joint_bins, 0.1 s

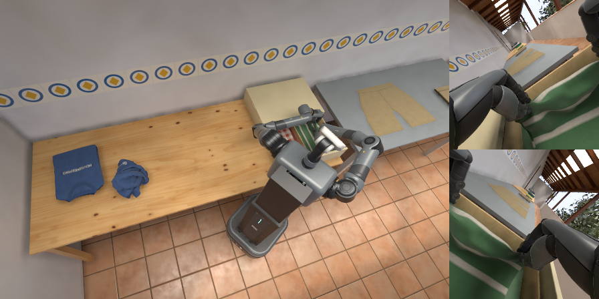R joints 105 21 -116 87 -122 76 -50, 578 -14 918, 26 -12 -96, 84 -46 29, 0, tips 14 34 124, 24 48 124, 6 53 126, -13 47 121. L joints 24 35 -28 97 38 -46 7, 671 150 920, 25 -16 -95, -84 46 -30, 2, tips 15 -32 124, 24 -50 125, 6 -51 126, -13 -49 121. Torso joints 697. Base. Camera -684 2 2379, 41 28 -87, 67 -74 8

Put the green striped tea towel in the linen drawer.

127 128 128 127 128 127 128 0 128 128 128 128 128 128 128 128 128 128 128 128 128 127 128 127 127 130 128 0 128 128 128 128 128 128 128 128 128 128 128 128 128 128 128 128
